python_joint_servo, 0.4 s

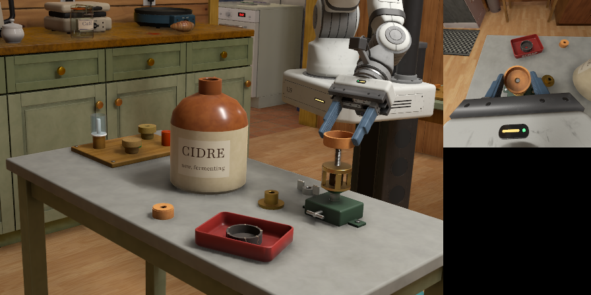R joints -66 44 98 -95 29 -56, 441 588 160, 67 33 -66, 44 -90 1, 56. Torso joints 487. Camera 1135 1544 455, -41 -87 -27, -91 42 3
arm.servo_j([-1.150, 0.774, 1.703, -1.656, 0.503, -0.977])
arm.gripper.move(0.056)
torso.move(0.487)

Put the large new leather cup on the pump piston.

arm.servo_j([-1.149, 0.793, 1.700, -1.684, 0.504, -0.945])
arm.gripper.move(0.052)
